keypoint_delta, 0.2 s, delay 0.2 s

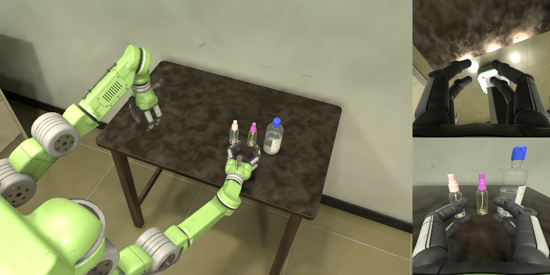R 151 1015 854, 34 5 94, 94 -1 -34, 43, tips 18 -29 146, 18 30 146, -18 30 146, -18 -29 146. L -203 872 858, 0 100 0, 72 0 -70, 35, tips 18 25 147, 18 -26 147, -18 -26 147, -18 26 147. Camera 1074, 0 74 67, 100 0 0

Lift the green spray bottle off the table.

R503505508498500501506500497t500499500i500500500m500500500r500499500 L500501500503499497497499503i500500500m500500500r500500500
